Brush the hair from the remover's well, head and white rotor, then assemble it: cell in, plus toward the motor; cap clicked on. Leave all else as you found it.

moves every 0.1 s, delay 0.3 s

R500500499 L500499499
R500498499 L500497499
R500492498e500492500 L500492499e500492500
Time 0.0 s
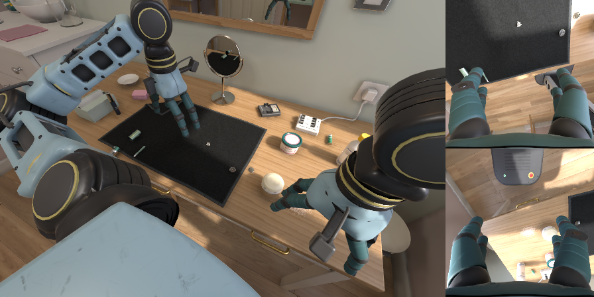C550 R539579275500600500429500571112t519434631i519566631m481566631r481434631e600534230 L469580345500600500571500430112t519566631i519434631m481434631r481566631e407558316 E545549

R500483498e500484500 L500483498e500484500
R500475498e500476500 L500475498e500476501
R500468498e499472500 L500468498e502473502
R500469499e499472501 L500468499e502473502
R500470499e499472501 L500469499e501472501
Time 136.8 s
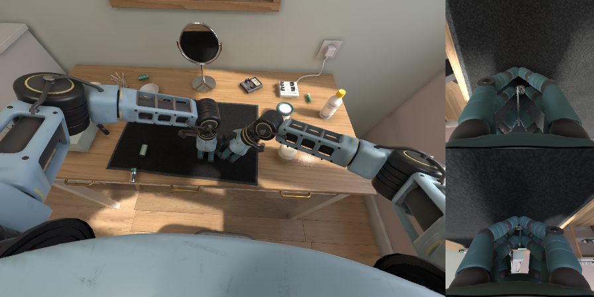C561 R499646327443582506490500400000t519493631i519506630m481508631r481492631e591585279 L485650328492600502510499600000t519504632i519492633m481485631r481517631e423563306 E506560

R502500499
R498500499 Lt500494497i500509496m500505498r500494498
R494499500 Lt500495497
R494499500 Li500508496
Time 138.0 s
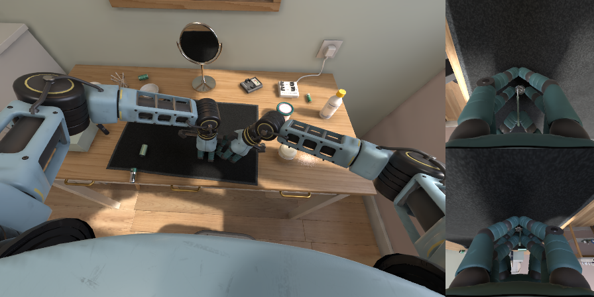C561 R501646326443582506490500400000t519493631i519506630m481508631r481492631e592585278 L485650328492600502510499600000t519504632i519492632m481485631r481517631e423563306 E506560

Lt500493498
Lt500495498i500508497m500506498r500495498
hold
hold
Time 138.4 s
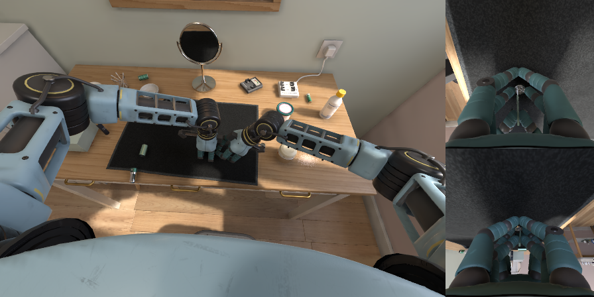C561 R500646326443582506490500400000t519493631i519506630m481508631r481492631e592585278 L485650328492600502510499600000t519504631i519492632m481485631r481516631e423563306 E506560

R497500500 Li500508496
R495500500 Lt500494497i500510496m500507498r500493498
R497500500
R502500499 Li500510496
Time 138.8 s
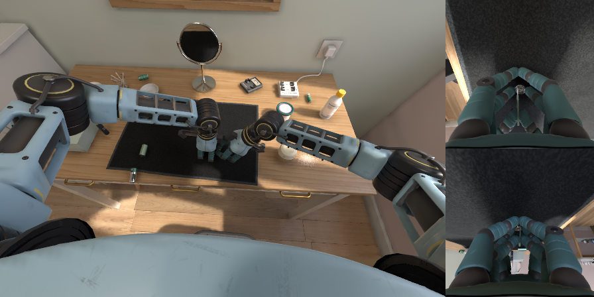C561 R500646326443582506490500400000t519493631i519506630m481508631r481492631e592585278 L485650328492600502510499600000t519504632i519492632m481485631r481517631e423563306 E506560

R505501499
R506501498
R502500499 Lt500493498i500511496
R497499499
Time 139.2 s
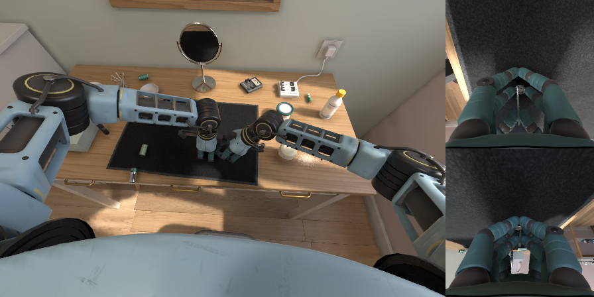C561 R500646326443582506490500400000t519493631i519506630m481508631r481492631e591585278 L485650328492600502510499600000t519504632i519492632m481485631r481517631e423563306 E506560

R494499500 Lt500493497
R494499500
R497500500 Lt500495497i500509496m500505498r500494498
R501500499
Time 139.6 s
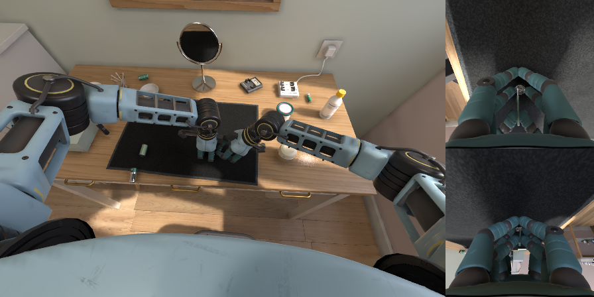C561 R500646326443582506490500400000t519493631i519506630m481508631r481492631e592585278 L485650328492600502510499600000t519504632i519492633m481485631r481517631e423563306 E506560

R503499498 Li500508496
R504496498
R503493498 Lt500495497
R503490499
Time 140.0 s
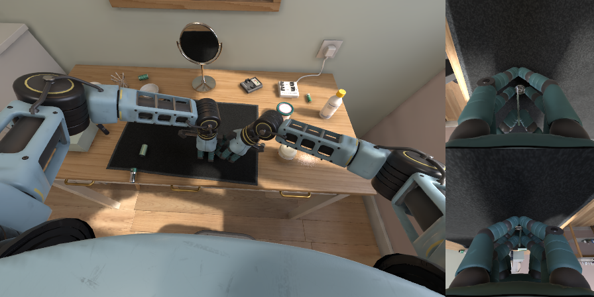C561 R500645326443582506490500400000t519493631i519506630m481508631r481492631e592585278 L485650328492600502510499600000t519504632i519492632m481485631r481517631e423563306 E506560

R505488501 Lt500496498i500507497
R508488503 Lt500496498
R507491503
Lt500497498i500506497
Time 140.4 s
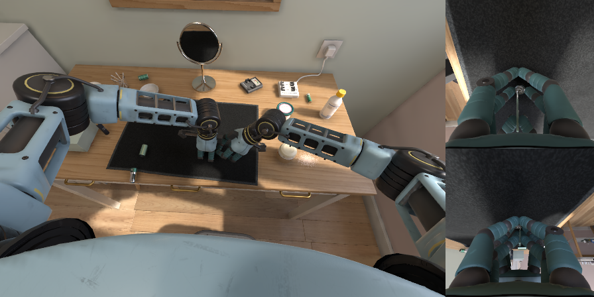C561 R501643326443582506490500400000t519493631i519506630m481508631r481492631e593584278 L485650328492600502510499600000t519504631i519492632m481485631r481517631e423563306 E506560

R501498500
hold
hold
Li500505497
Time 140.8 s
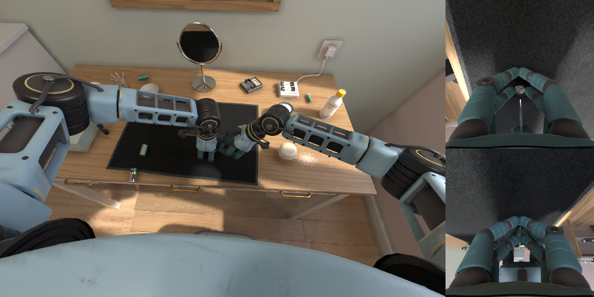C561 R503641327443582506490500400000t519493631i519506630m481508631r481492631e594583278 L485650328492600502510499600000t519505631i519493632m481485631r481517631e423563306 E506560

R505496498 Lt500499499i500503498m500504499r500496499
R515491497 Lt500509500i500494499m500500499r500500499
R530483496 Lt500519500i500484500m500494500r500505500
R546476494 Lt500519500i500482500m500493500r500506500
R556470493 Li500487500m500493500r500506500
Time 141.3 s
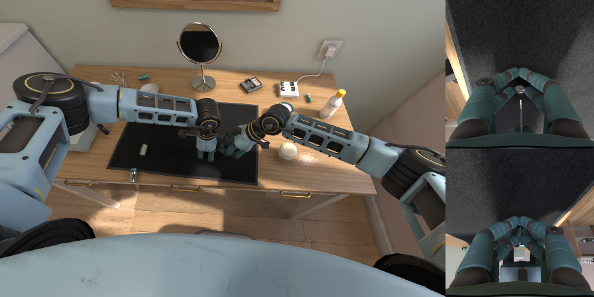C561 R503640327443582506490500400000t519493631i519506630m481508631r481492631e595582278 L485650328492600502510499600000t519505631i519492631m481485631r481517631e423563306 E506560

R562467491 L500499499t500504500i500494500m500496500r500503500
R557468492 Li500499500
R548474493499500500500
R533482496 L499496500t500499500
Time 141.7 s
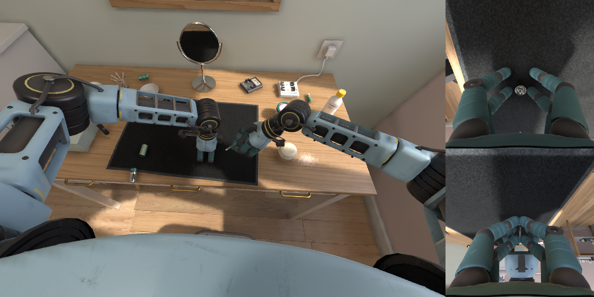C561 R519632325443582506490501401000t519493631i519506630m481508631r481492631e608576269 L485650328492600502510499600033t519525631i519476631m481478631r481523631e423563306 E506560

R518490498 L499492500i500501500
L503488499500500498500
L509486498499500495500t500499500
L520488497499500490500i500501500
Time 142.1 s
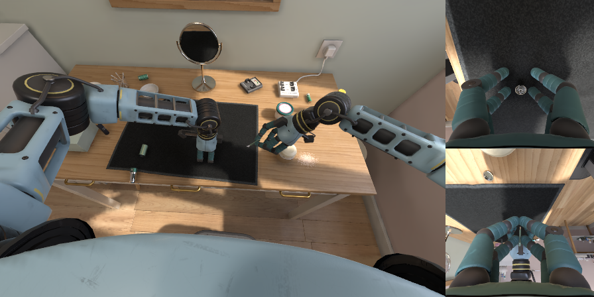C561 R533625324443582506489500401000t519493631i519506630m481508631r481492631e615571263 L485649328492600502510499600033t519525631i519475631m481477631r481523631e423563306 E506560

L531493497498500484500
L540498496497500480500
L544501496497500477500
L537501496498500480500
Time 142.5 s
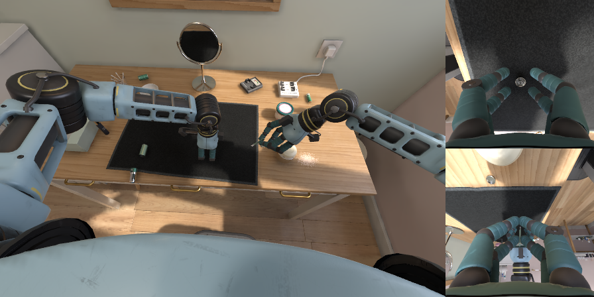C561 R535624324443582506490500401000t519493631i519506630m481508631r481492631e616571262 L488645328497600501509499600031t519524631i519476631m481477631r481523631e422562306 E506560

L523500497499500487500
L510499498
hold
hold
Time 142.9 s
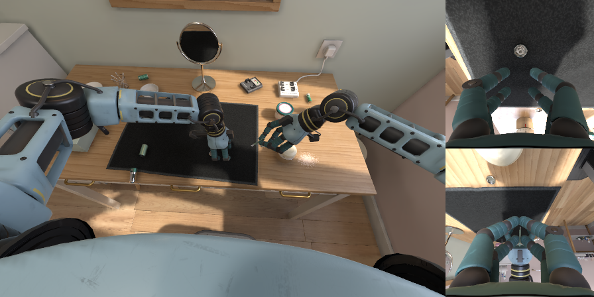C561 R535624324443582506490500401000t519493631i519506630m481508631r481492631e615571262 L502645327520598498509500600031t519523631i519477631m481477631r481523631e423566305 E506560

hold
L497499500501508501500m500501500r500499500
L494499502503518502500t500496500i500506499m500506499r500494499
L490497504506532504500t500501500i500501500m500500501r500499500e505491504
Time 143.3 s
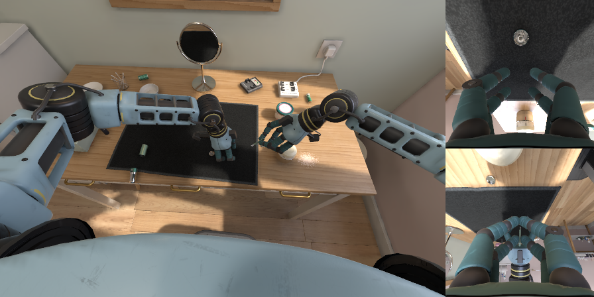C561 R535624324443582506490500401000t519493631i519506630m481508631r481492631e615571262 L505645327525597498509500600031t519523631i519477631m481477631r481523631e422567305 E506560

R497500499 L487496505508543506500t500497499i500505499m500505499r500495499
R484506501 L485495505509549507500t500501500i500499500m500499500r500502500
R468513502 L484495506509551507500m500499500
R456519504 L483496506509552507500t500501501i500498501
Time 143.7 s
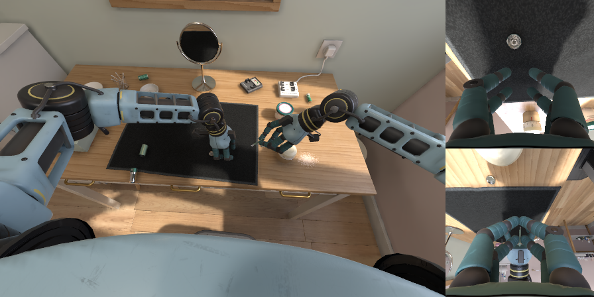C561 R535624324443582506490500401000t519493631i519506630m481508631r481492631e615571262 L503645328522598496532497595027t519522631i519479631m481479631r481520631e423565306 E506560

R454520504e474514526 L483496506509553507500
R467514503 L484496505509553507500
R482506500 L484495505509552508500
R494501499 L485496504509550507500
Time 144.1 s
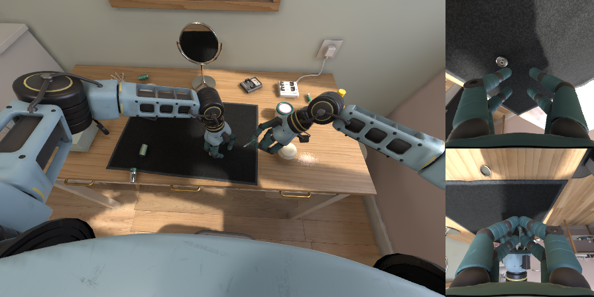C561 R525628325443582505490499401000t519493631i519506630m481508631r481492631e609575269 L497643330511599497580493560028t519523631i519479631m481479631r481522631e424561307 E506560

L486498504509546507500
L490503503506532504500
L494506501
L497506500
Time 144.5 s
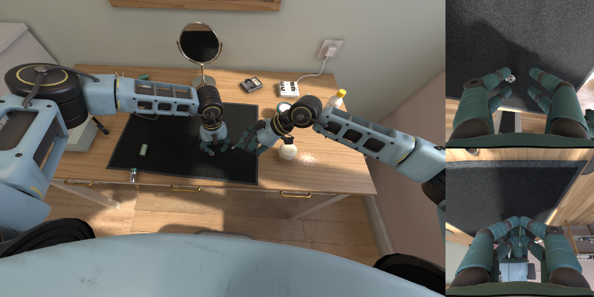C561 R519631325443582506490500401000t519493631i519506630m481508631r481492631e607576271 L492642332503600503600497503028t519522631i519478631m481479631r481522631e423558306 E506560

hold
hold
hold
L501506499
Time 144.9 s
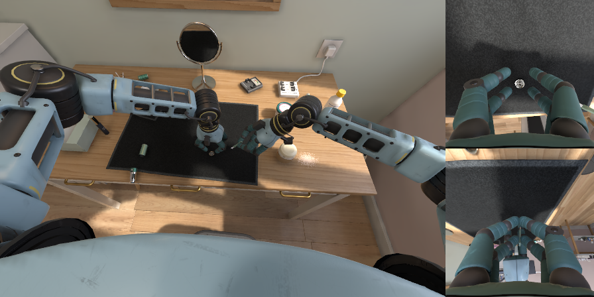C561 R519631325443582506490500401000t519493631i519506630m481508631r481492631e607576271 L490644333501600507598500482028t519522631i519478631m481478631r481522631e423558307 E506560

L501512499
L501515499
L500513499
L499509500
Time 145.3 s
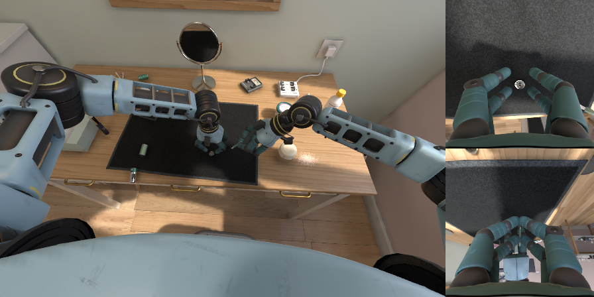C561 R519631325443582506490500401000t519493631i519506630m481508631r481492631e607576271 L490645333501600507598500482028t519522631i519478631m481478631r481522631e423559307 E506560

L500505499
L500503499
hold
hold
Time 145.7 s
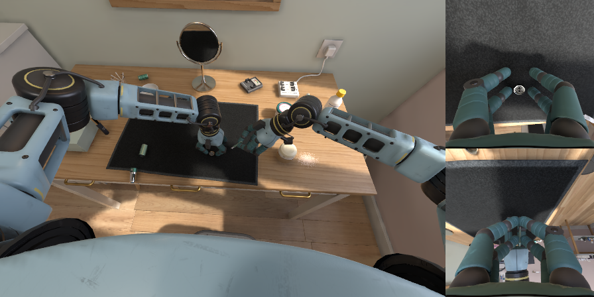C561 R519631325443582506490500401000t519493631i519506630m481508631r481492631e607576271 L490649333501600507598500482028t519522631i519478631m481478631r481522631e424561306 E506560

hold
L499499499
Lt500494500i500506500m500504500r500496500
hold
L499499499500501501500t500494499m500504500r500496500
Lt500494499i500506499m500505500r500496500
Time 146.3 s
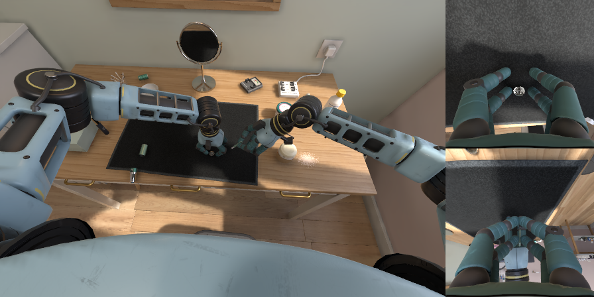C561 R519631325443582506490500401000t519493631i519506630m481508631r481492631e607576271 L490650333501600507598500482028t519522631i519478631m481479631r481522631e425561306 E506560

Lt500495500i500506500r500496500
Lt500496500m500505500r500496500
Lt500496500i500505500m500499500r500501500
Lt500495500i500505500
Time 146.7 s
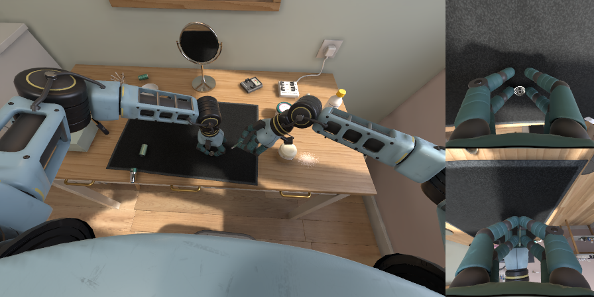C561 R519631325443582506490500401000t519493631i519506630m481508631r481492631e607576271 L490650333500600507598501481010t519513631i519486631m481483631r481518631e425561307 E506560

Li500505500
Lt500496500i500505500
Lt500495500i500505500
Lt500495500i500506500
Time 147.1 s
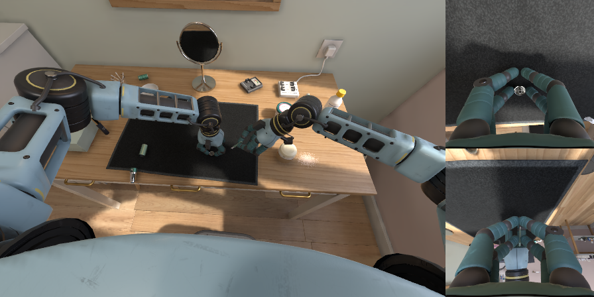C561 R519631325443582506490500401000t519493631i519506630m481508631r481492631e607576271 L490650333500600507598501481001t519509631i519491631m481483631r481518631e425561307 E506560

Lt500494500i500507499
Lt500497498i500505497m500504499r500497499
Lt500493497i500511495m500509498r500491498
hold
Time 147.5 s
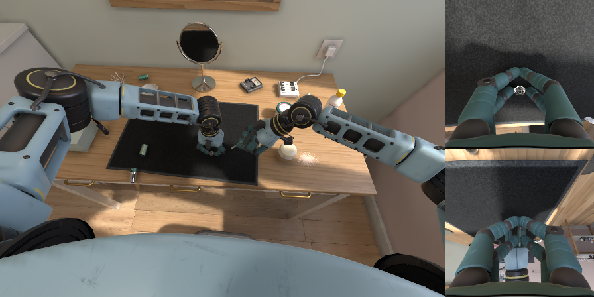C561 R519631325443582506490500401000t519493631i519506630m481508631r481492631e607576271 L490650333500600507598501481000t519506632i519493633m481482631r481519631e425561307 E506560

Lt500493497m500508498
hold
hold
hold
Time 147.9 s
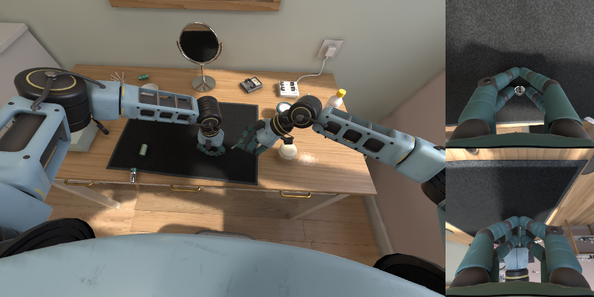C561 R519631325443582506490500401000t519493631i519506630m481508631r481492631e607576271 L490650333500600507598501481000t519505632i519494632m481484631r481517631e425561307 E506560

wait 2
L499499499
L499498499500497500500e502497501
L497498499501481500500
L494498499501464500500
L492499499501450500500
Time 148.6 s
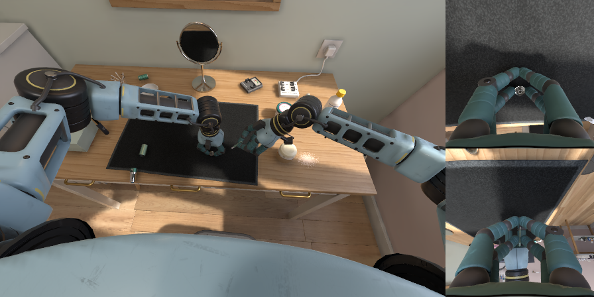C561 R519631325443582506490500401000t519493631i519506630m481508631r481492631e607576271 L490650333500600507598501481000t519505632i519494633m481485631r481517631e425561307 E506560

L491499497500445500500
L492500496500444500500
L492499495500443500500t500495498i500509496m500505498r500494498
L493499494501443500500
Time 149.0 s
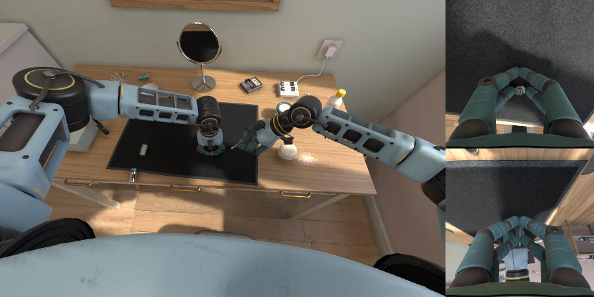C561 R519631325443582506490500401000t519493631i519506630m481508631r481492631e606576271 L489649333498600507599501514000t519505632i519494633m481485631r481517631e424561306 E506560

R499500499 L494500492501443500500i500508496e499503499
R495503500 L496500491500443500500t500496497m500506498
R489506500 L497500492500446500500
R481511500 L498500494500461500500
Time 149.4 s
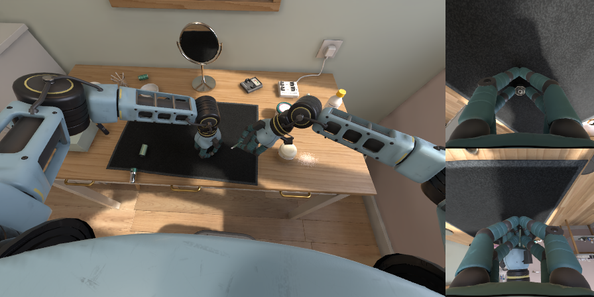C561 R519631325443582506490500401000t519493631i519506630m481508631r481492631e607576271 L486649331494600504563500577000t519505632i519494633m481484631r481517631e422564305 E506560

R474514501 L498501496t500496498i500507497
R470517501 L499501498
R469517501 Li500506497
R474514500 Lt500495498i500508496m500508498r500492498
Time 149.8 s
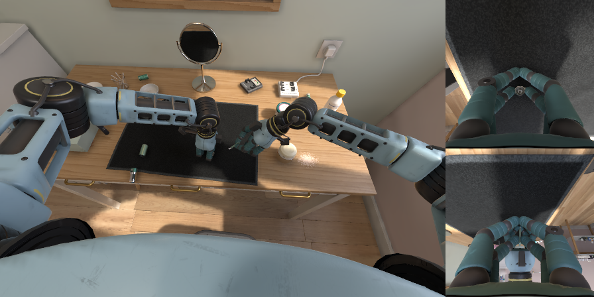C561 R516633326443582505490499401000t519493631i519506630m481508631r481492631e604577273 L485650329493600501516500599000t519506631i519494632m481484631r481517631e422565305 E506560

R480511500 Lt500494498i500509496
R488506500
R494503499
Li500510496
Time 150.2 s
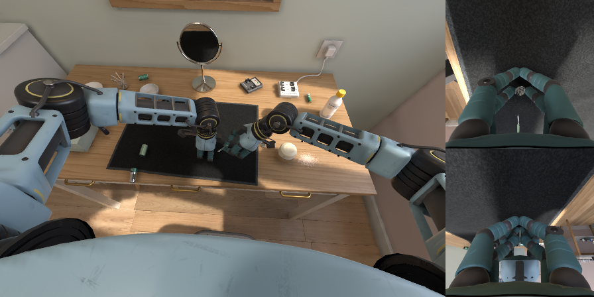C561 R506638326443582505490499401000t519493631i519506630m481508631r481492631e597581277 L485650329493600501510500600000t519506631i519494632m481484631r481517631e422565305 E506560

Lt500494497
hold
Lt500493498
R497502499 Lt500493498
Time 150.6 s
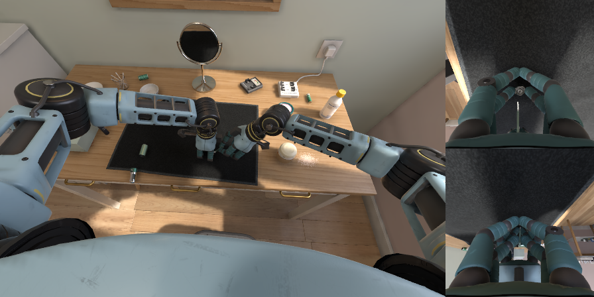C561 R503640326443582506490500401000t519493631i519506630m481508631r481492631e595582278 L485650329493600501510500600000t519506631i519494632m481485632r481517631e422565305 E506560

R493507499
R491511499500499500500
R493512499
R497510499
R500508500
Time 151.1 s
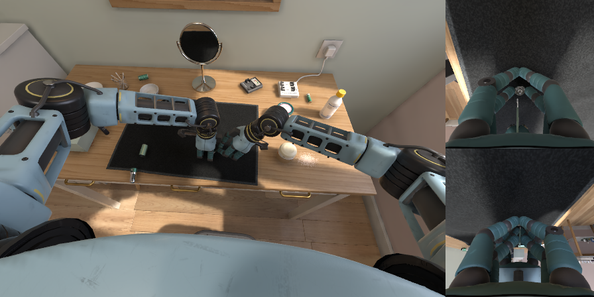C561 R502642326443582506490500401000t519493631i519506630m481508631r481492631e594583278 L485650329493600501510500599000t519505632i519494632m481485632r481517631e422565305 E506560

R501506500
R498503500
R495501500
R493500500
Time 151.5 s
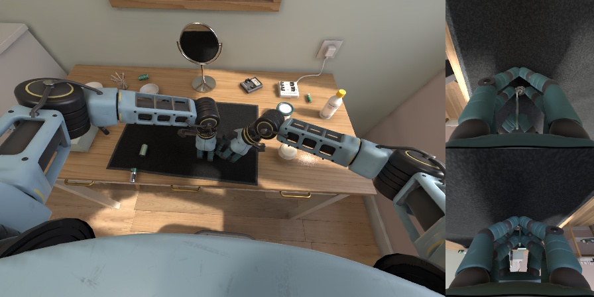C561 R501645326443582505491500400000t519493631i519506630m481508631r481492631e592584278 L485650329493600501510500599000t519505632i519494632m481485632r481517631e422565305 E506560

hold
R499500499
R504500498 Lr500493497
R506500498
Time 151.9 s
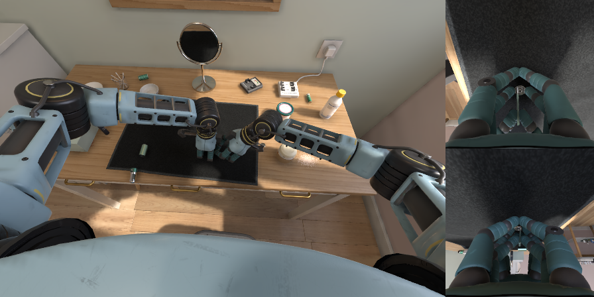C561 R499646327443582505491500400000t519493631i519506630m481508631r481492631e591585279 L485650329493600501510500599000t519505632i519494632m481484632r481517631e422565305 E506560

hold
R500500499
R496500500
R493500500
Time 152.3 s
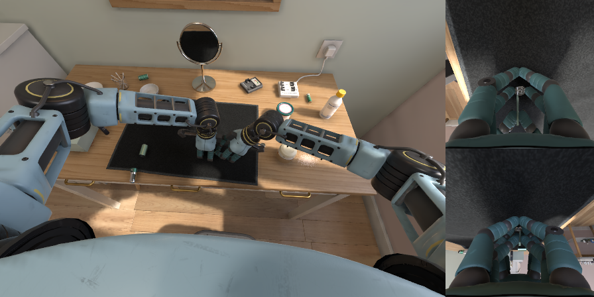C561 R500646326443582505491500400000t519493631i519506630m481508631r481492631e592585278 L485650329493600501510500599000t519505632i519494632m481484632r481517631e422565305 E506560

hold
R499499499
R504500498
R506500498
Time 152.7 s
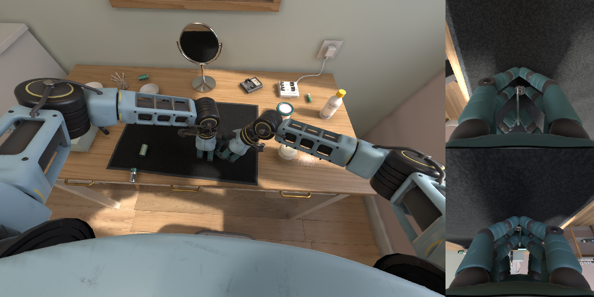C561 R499646327443582505491500400000t519493631i519506630m481508631r481492631e591585279 L485650329493600501510500599000t519505632i519494632m481484632r481517631e422565305 E506560

hold
R500500499
R496500500
R494500500
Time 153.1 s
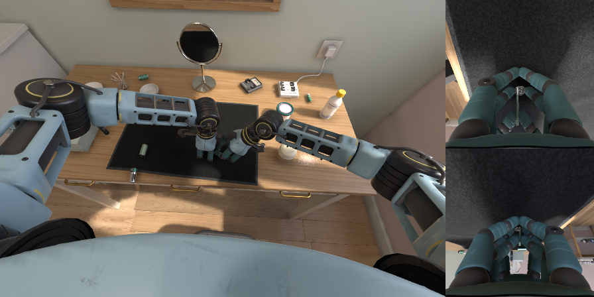C561 R500646326443582505491500400000t519493631i519506630m481508631r481492631e591585278 L485650329493600501510500599000t519505632i519494632m481484632r481517631e422565305 E506560

hold
R499499499
R503500499
R506500499
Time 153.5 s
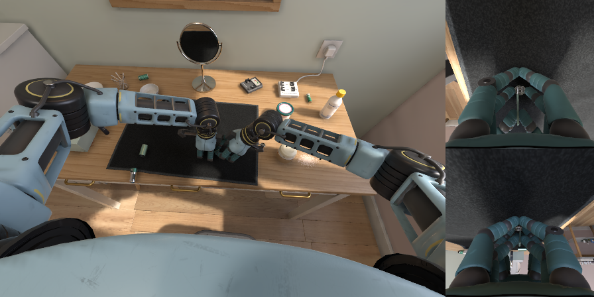C561 R499646327443582505491500400000t519493631i519506630m481508631r481492631e591585279 L485650329493600501510500599000t519505632i519494632m481484632r481517631e422565305 E506560

hold
R500499499
R496499499
R493500499
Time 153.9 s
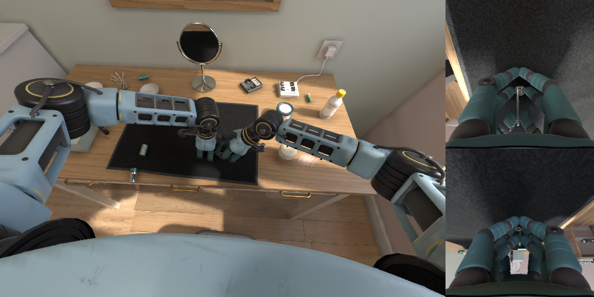C561 R500646327443582505491500400000t519493631i519506630m481508631r481492631e592585278 L485650329493600501510500599000t519505632i519494632m481484632r481517631e422565305 E506560

R495500499
R499500499
R504500499
R506500499
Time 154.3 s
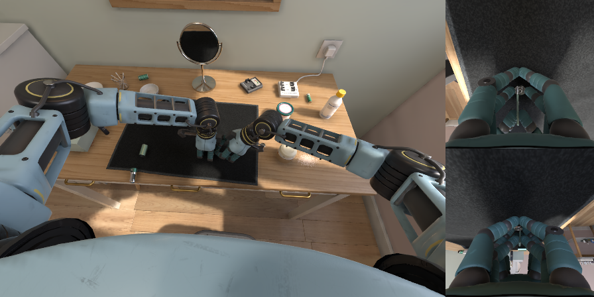C561 R499646327443582505491500400000t519493631i519506630m481508631r481492631e591585279 L485650329493600501510500599000t519505632i519494632m481484632r481517631e422565305 E506560

hold
R500500499
R496500499
R493500500
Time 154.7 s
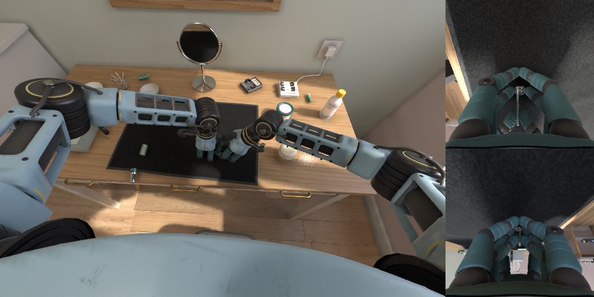C561 R500646327443582505491500400000t519493631i519506630m481508631r481492631e592585278 L485650329493600501510500599000t519505632i519494632m481484632r481517631e422565305 E506560

R495499500
R499499499
R504500498
R506500498
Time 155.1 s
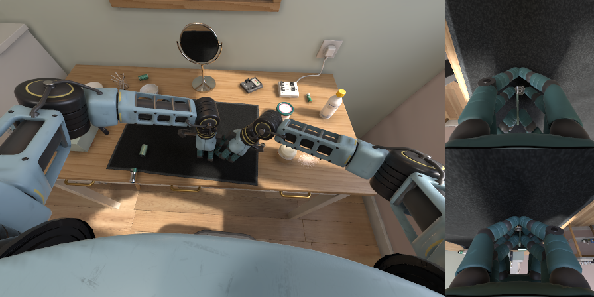C561 R499646327443582505491500400000t519493631i519506630m481508631r481492631e590585279 L485650329493600501510500599000t519505632i519494632m481485632r481517631e422565305 E506560

hold
R500500499
R496500500
R493500500
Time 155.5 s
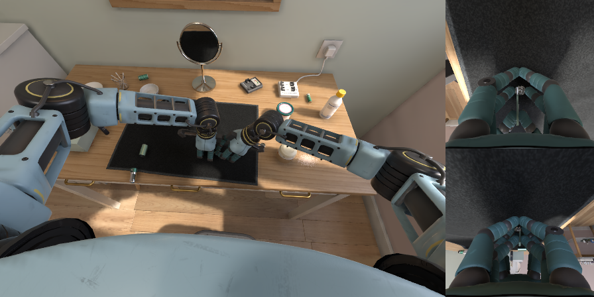C561 R500646326443582505491500400000t519493631i519506630m481508631r481492631e591585278 L485650329493600501510500599000t519505632i519494632m481484632r481517631e422565305 E506560

R495499500
R499499499
R504500499
R506500498
